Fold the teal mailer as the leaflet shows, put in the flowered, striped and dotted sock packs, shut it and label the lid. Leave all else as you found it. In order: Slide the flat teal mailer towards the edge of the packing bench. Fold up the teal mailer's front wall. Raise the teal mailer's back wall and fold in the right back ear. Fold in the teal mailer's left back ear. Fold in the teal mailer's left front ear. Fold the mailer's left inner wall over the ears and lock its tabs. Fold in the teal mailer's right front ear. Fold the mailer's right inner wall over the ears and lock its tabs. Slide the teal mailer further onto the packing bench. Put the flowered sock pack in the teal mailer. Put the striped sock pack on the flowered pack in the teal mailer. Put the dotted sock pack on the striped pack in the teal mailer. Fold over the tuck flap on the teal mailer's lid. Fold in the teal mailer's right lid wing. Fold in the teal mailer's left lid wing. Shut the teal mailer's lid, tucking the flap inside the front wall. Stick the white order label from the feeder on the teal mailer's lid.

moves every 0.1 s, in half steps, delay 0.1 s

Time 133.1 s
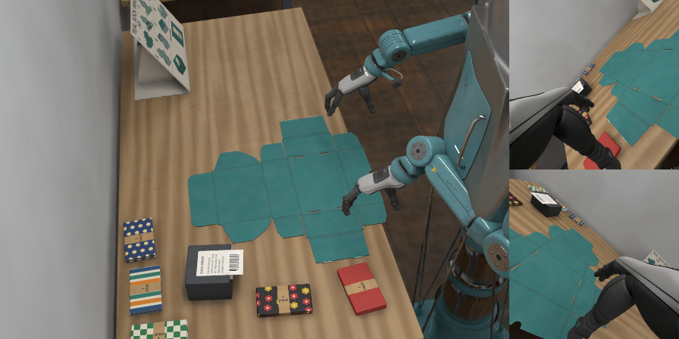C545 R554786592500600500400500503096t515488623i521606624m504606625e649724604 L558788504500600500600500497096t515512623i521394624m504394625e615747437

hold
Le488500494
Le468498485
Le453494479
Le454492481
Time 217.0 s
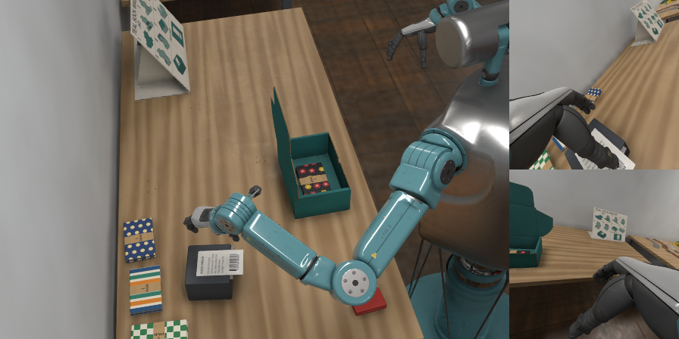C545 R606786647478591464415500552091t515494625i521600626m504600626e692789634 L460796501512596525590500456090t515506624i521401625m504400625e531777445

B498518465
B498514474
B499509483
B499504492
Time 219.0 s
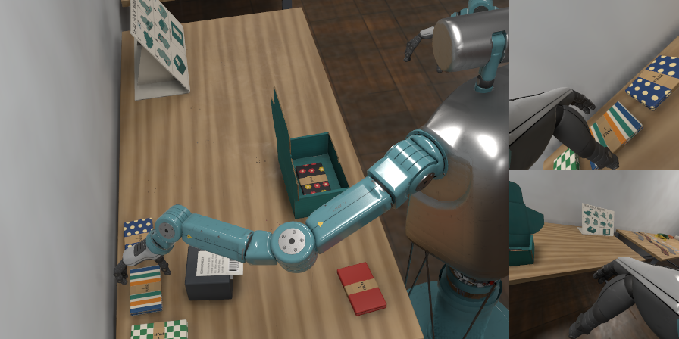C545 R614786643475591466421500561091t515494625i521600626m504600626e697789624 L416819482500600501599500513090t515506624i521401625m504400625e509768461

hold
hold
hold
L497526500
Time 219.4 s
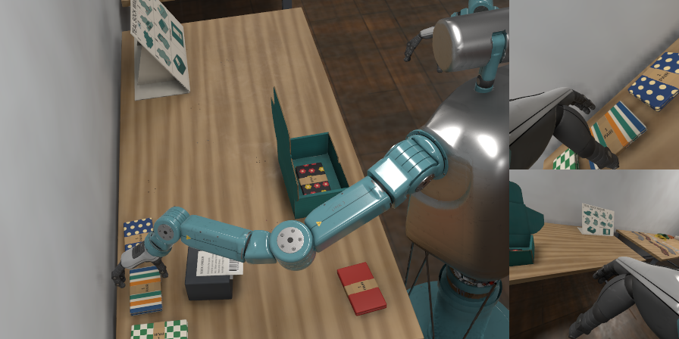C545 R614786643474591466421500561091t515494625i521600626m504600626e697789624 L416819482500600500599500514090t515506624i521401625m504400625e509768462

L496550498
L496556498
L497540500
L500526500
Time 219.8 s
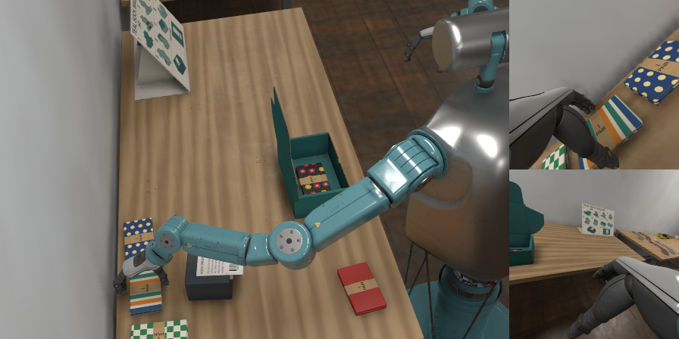C545 R614786643474591466421500561091t515494625i521600626m504600626e697789623 L415829481500600500599500514090t515506624i521401625m504400625e509773465

L500516500
hold
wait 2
Lt500494500i500506500m500506500
Lt500488500i500511500m500511500
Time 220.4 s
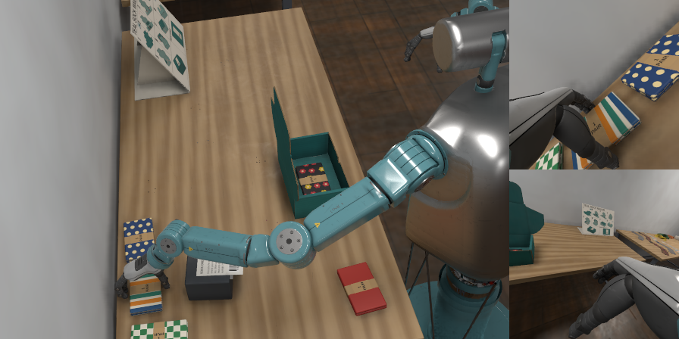C545 R614786643474591466421500561091t515494625i521600626m504600626e697789623 L415831481500600500599500514090t515506624i521401625m504400625e509774466

Lt500488500i500512500m500512500
Lt500498500i500501500m500501500
Lt500492501i500503501m500499500
Lt501485501i500507501m500501500
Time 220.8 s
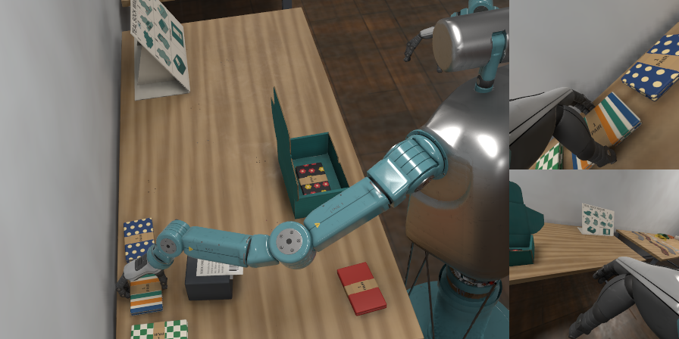C545 R614786643474591466421500561091t515494625i521600626m504600626e697789623 L415831481500600500599500514077t515500624i521408625m504408625e509774466

Lt501483501i499510501m500503500
Lt501484500i499512500m500506500
hold
hold
L500494500
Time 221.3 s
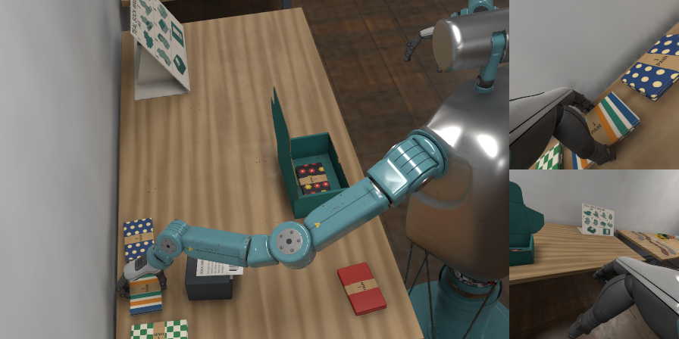C545 R614786643474591466421500561091t515494625i521600626m504600626e697789623 L415830481500600500599500514075t515498625i521408625m504407625e509774466

L501484502
L500462500
L500440500
L511422507
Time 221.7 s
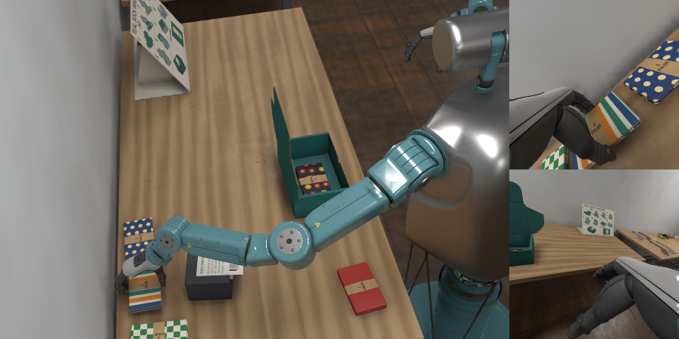C545 R614786643474591466420500561091t515494625i521600626m504600626e697789623 L415823481500600500599500514075t515498624i521408625m504408625e509771464

L532410521e509444450
L551412531e515446445
L560422537500504497500e519470457
L563432534
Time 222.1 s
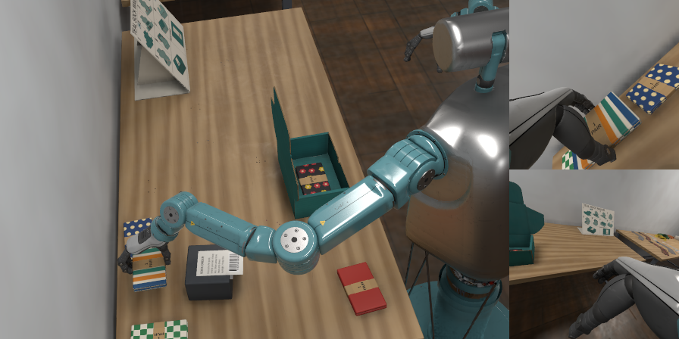C545 R614786643474591466420500561091t515494625i521600626m504600626e697789623 L424806487500600500599500513075t515498624i521408625m504408625e512762454

L574432528
L587432526500502500500
L593436523
L590444520t500483500i500511501
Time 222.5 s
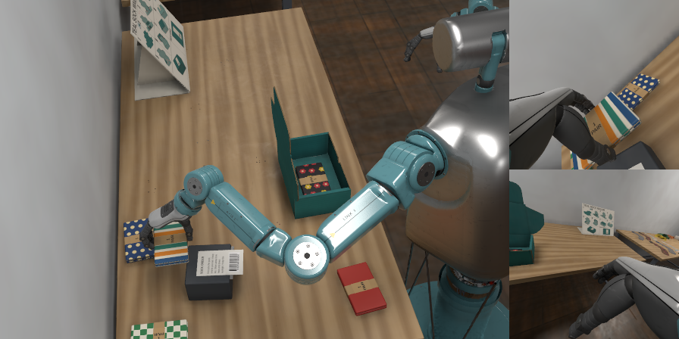C545 R614786643474591466420500561091t515494625i521600626m504600626e697789623 L440792493499600500599501511075t515498624i521408625m504408625e517768449

L582452519500502497500
L572460517
L546474509
L518490503
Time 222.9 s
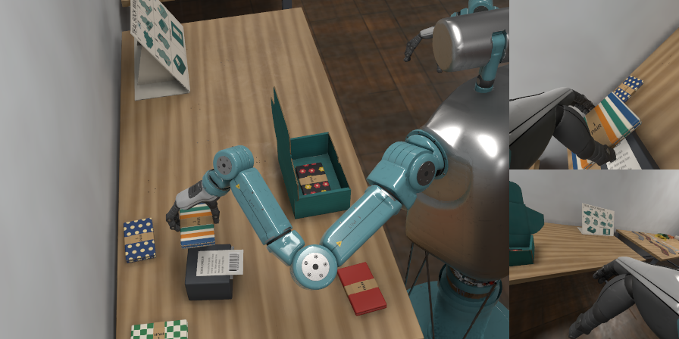C545 R614786643474591466420500561091t515494625i521600626m504600626e697789623 L455784496499600500599501510075t515498624i521408626m504408625e519771448

hold
hold
hold
B500497502
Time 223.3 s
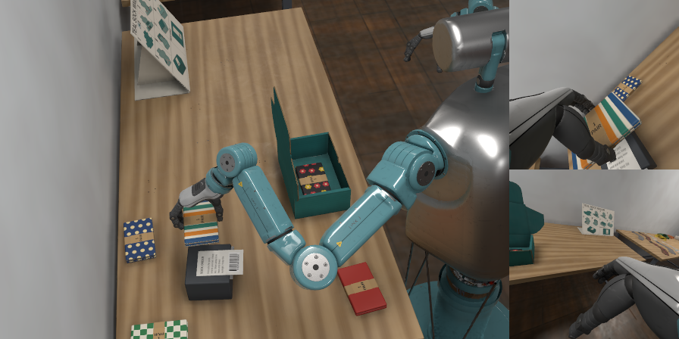C545 R614786643474591466421500561091t515494625i521600626m504600626e697789623 L455783496500600500599500510075t515498624i521408626m504408625e519771449

B499489508
B498476516
B497462524
B497451532
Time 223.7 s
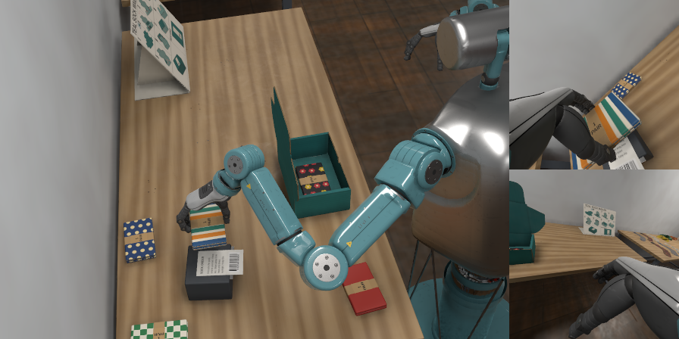C545 R616786647476591465418500557091t515494625i521600626m504600626e700789631 L464784493501600500599499515075t515498624i521408626m504408625e530771449

B497444537
B497440540
B497439540
B497441539
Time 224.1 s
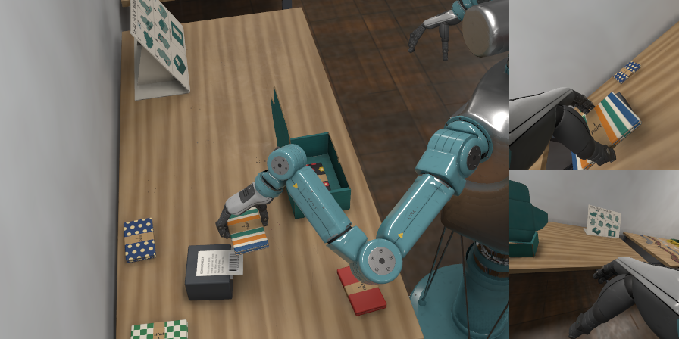C545 R622786660480591463412500547091t515494625i521600626m504600626e707789654 L489783489500600500596500526075t515498624i521408626m504408625e559771452

B497447536
B497455530
B498466523
B499479515
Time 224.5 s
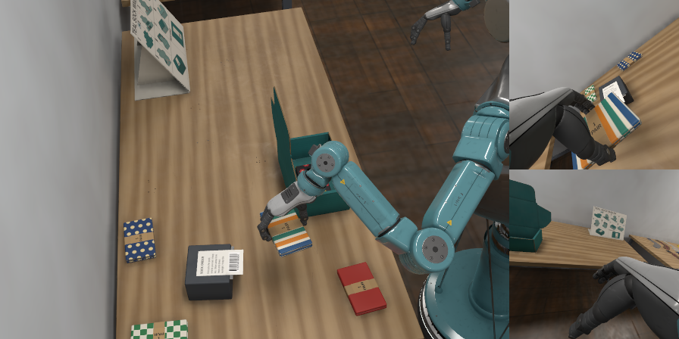C545 R625786670484591461408500538091t515494625i521600626m504600626e710789672 L509783487500600500594500535075t515498624i521408626m504408625e582771457

B499492506
hold
hold
hold
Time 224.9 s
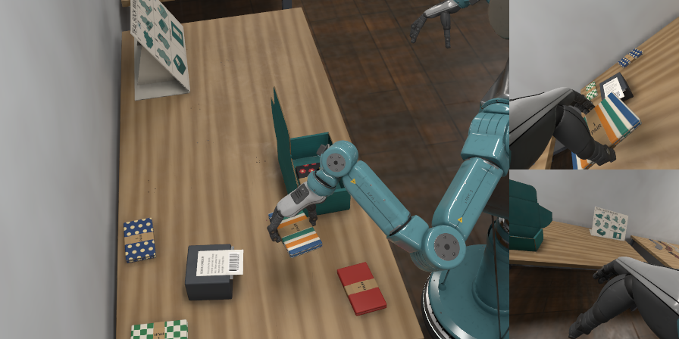C545 R625786670484591461407500537091t515494625i521600626m504600626e710789673 L510784486500600500593500536075t515498624i521408626m504408625e585771457

hold
hold
hold
L544500524500502500500
L590500549500506500500e528524493
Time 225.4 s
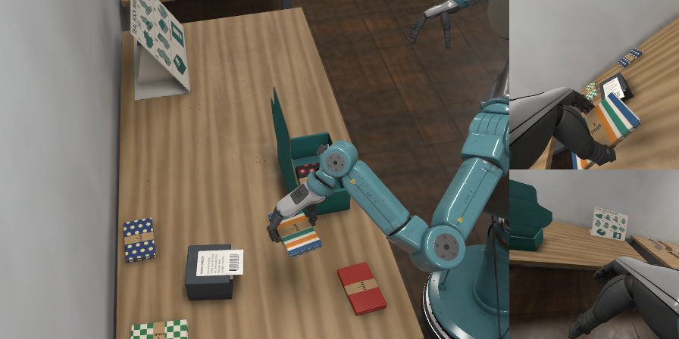C545 R625786670484591461407500537091t515494625i521600626m504600626e710789673 L511783487500600500593500536075t515498624i521408626m504408625e585772457

L611500562500508500500e535504480
L607502571500508500500e526470472
L588512591499508498500e497440477
L561520612500508497500e458420498
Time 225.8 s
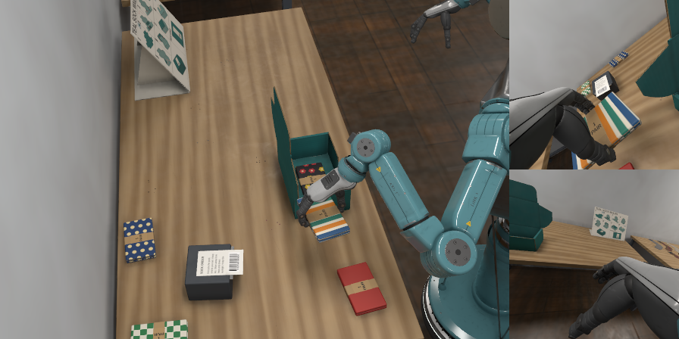C545 R625786670484591461407500537091t515494625i521600626m504600626e710789673 L533784500499600500595501531075t515498624i521408626m504408625e590768453

L528526626500508497500e420394525
L502530628502508499500
L488532627502508499500
L485532622502508499500e414346607
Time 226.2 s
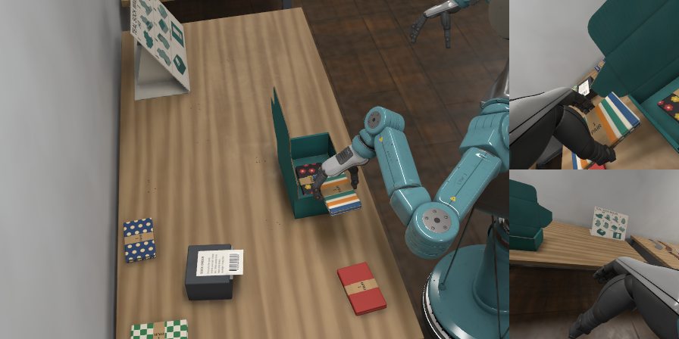C545 R625786670484591461407500537091t515494625i521600626m504600626e710789673 L537789526499600499597501526075t515498624i521408626m504408625e572741463

L483532621502506499500e424382629
L484532618502506499500e437426632
L486530611502508499500e452454625
L488526604503508500500
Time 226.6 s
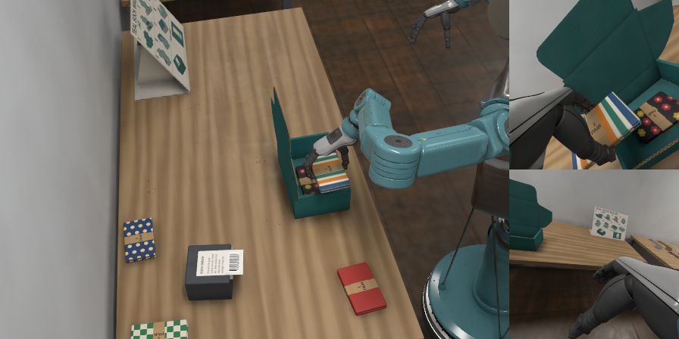C545 R625786671484591461407500537091t515494625i521600626m504600626e710789674 L534795547500600499598500522075t515498624i521408626m504408625e561725483

L488524594503506500500
L491522582503504500500
L494512551
L499504518
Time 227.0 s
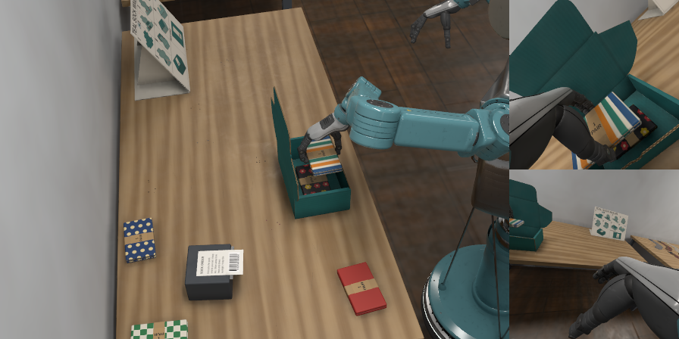C545 R625786671484591461407500537091t515494625i521600626m504600626e710789673 L532801568500600500598500518075t515498624i521408626m504408625e554721507

L500500503500502500500
L500500500500502500500
hold
hold
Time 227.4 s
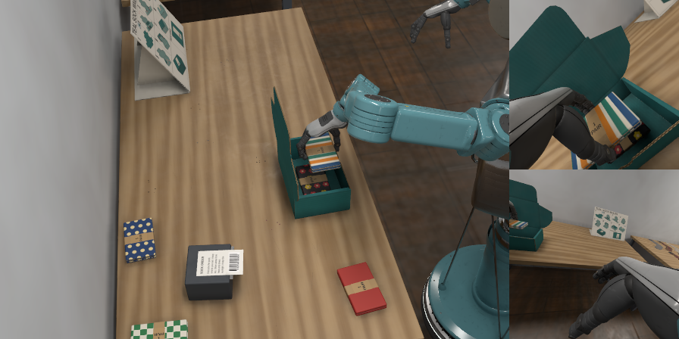C545 R625786671484591461407500537091t515494625i521600626m504600626e710789673 L532801569500600500599500517075t515498624i521408626m504408625e554721507

hold
L498498497
hold
hold
hold
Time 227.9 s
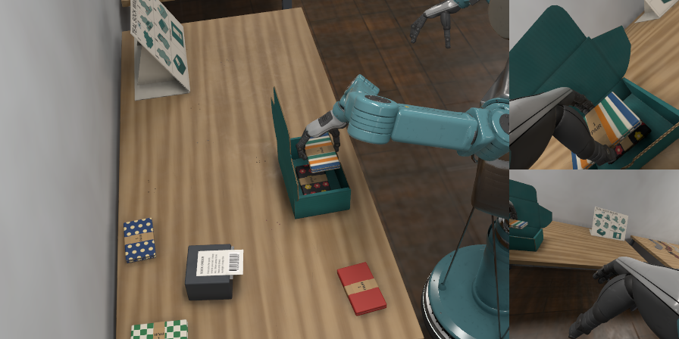C545 R625786671484591461407500537091t515494625i521600626m504600626e710789673 L531801569500600500599500517075t515498624i521408626m504408625e554721507

L483534498
L468568495
L473592496
L489592499
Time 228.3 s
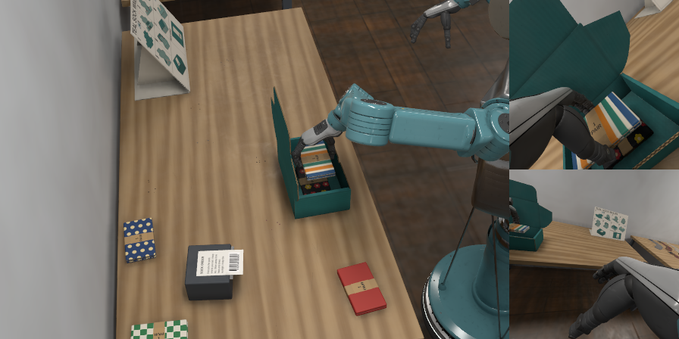C545 R625786671484591461407500537091t515494625i521600626m504600626e710789673 L527813568500600500599500517075t515498624i521408626m504408625e552726510

L499578498
L502558499
L502532499
hold
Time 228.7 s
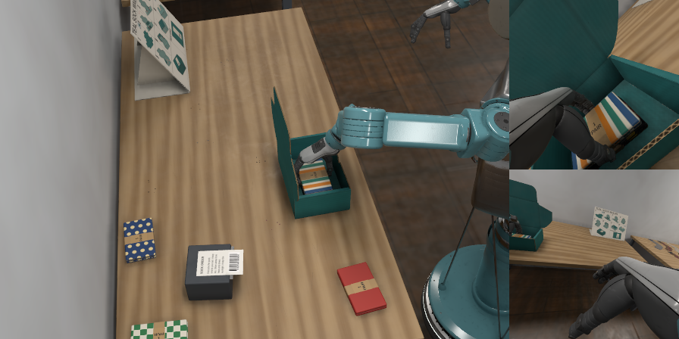C545 R625786671484591461407500537091t515494625i521600626m504600626e710789673 L527825568500600500599500517075t515498624i521408626m504408625e551733514

hold
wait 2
Lt501488500i500508500m500504500
Lt500496500i500503500m500501500
Lt500501500i500499500m500499500
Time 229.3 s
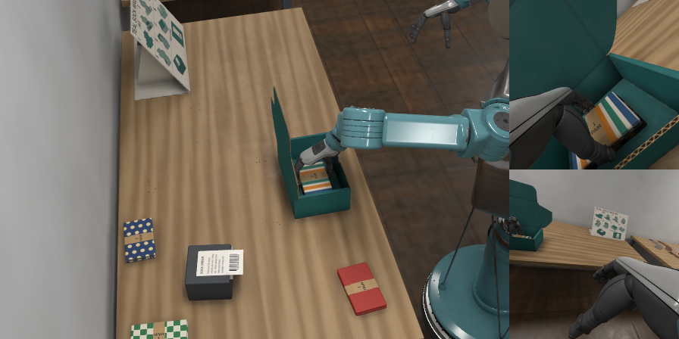C545 R625786671484591461407500537091t515494625i521600626m504600626e710789673 L527825568500600500599500517076t515499624i521408625m504408625e551733514

Lt500501500i500498500m500498500
Lt500501500i500498500m500498500
Lt500502500i500498500m500497500
Lt500506500i500495500m500495500
hold
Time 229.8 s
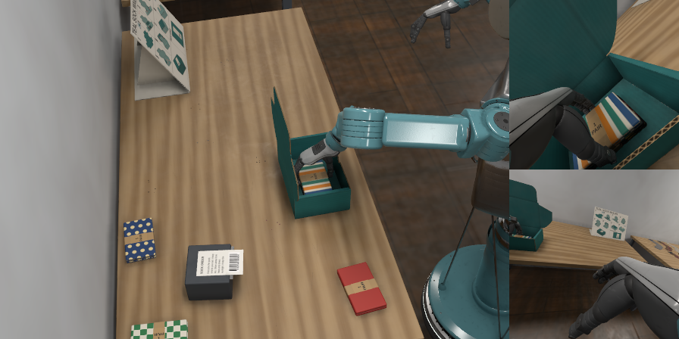C545 R625786671484591461407500537091t515494625i521600626m504600626e710789673 L527825568500600500599500517081t515501624i521405625m504404625e551733514

Lm500497500
hold
hold
L498498501
L500490500
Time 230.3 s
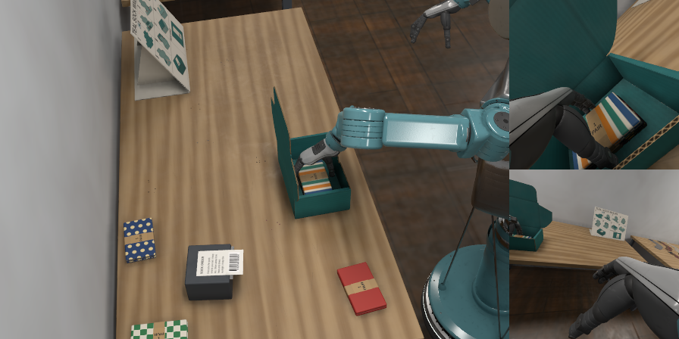C545 R625786671484591461407500537091t515494625i521600626m504600626e710789673 L527825568500600500599500517090t515506624i521401625m504401625e551733514

L504458502
L508428501e508464475
L510412503e513462472
L512412496
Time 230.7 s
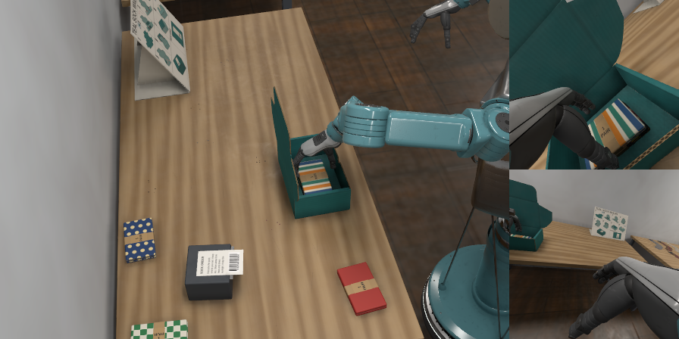C545 R625786671484591461407500537091t515494625i521600626m504600626e710789673 L528813568500600500599500517090t515506624i521401625m504401625e552727509

L518420465500502500500
L526428430500504500500
L533432410499506498500
L535430406499508498500
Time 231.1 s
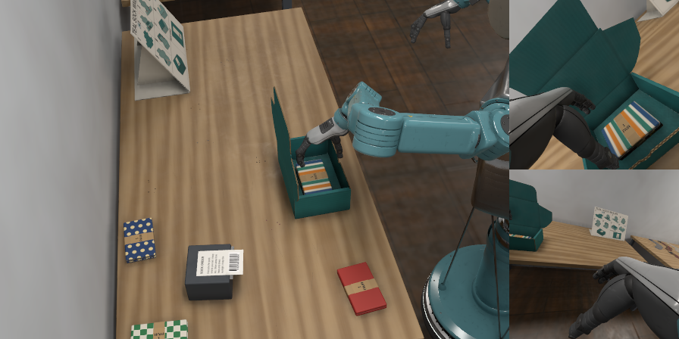C545 R625786670484591461407500537091t515494625i521600626m504600626e710789673 L533797556500600500599500514090t515506624i521401625m504401625e558722491

L534430404500508500500
L534430401498506501500
L531434398497506500500
L522442396497508500500
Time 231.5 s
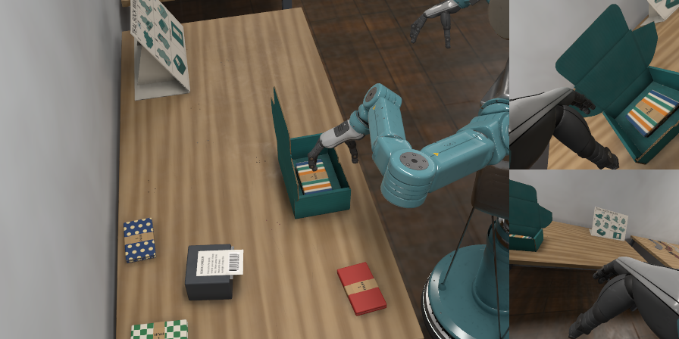C545 R625786670484591461407500537091t515494625i521600626m504600626e710789673 L540782536499600501600501509090t515506624i521401625m504401625e571735465

L500468390499508498500e568668438
L476496386499508498500e572658466
L456522387496506498500
L445538396497506500500
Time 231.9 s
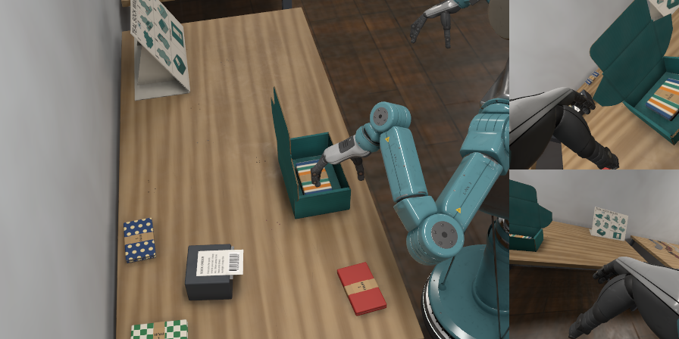C545 R625786671484591461407500537091t515494625i521600626m504600626e710789673 L537779514500600501600500502090t515506624i521401625m504401625e586768456

L438546403497506500500
L439548408497506500500
L442544411e539528494
L444542414498504501500e531516494
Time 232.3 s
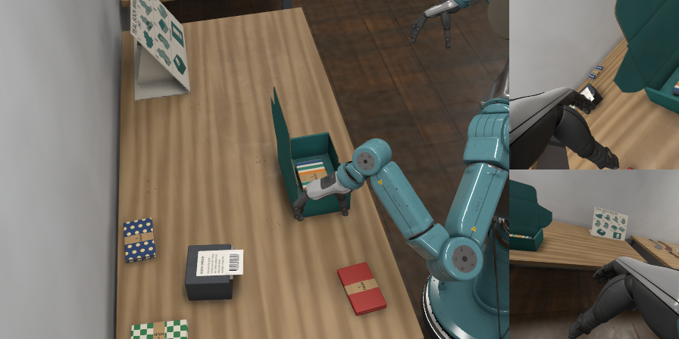C545 R625786671484591461407500537091t515494625i521600626m504600626e710789673 L525788495501600501600499498090t515506624i521401625m504401625e596779455

L448538421498506501500
L451538426498506501500
L456534432498504501500
L463530440498502501500
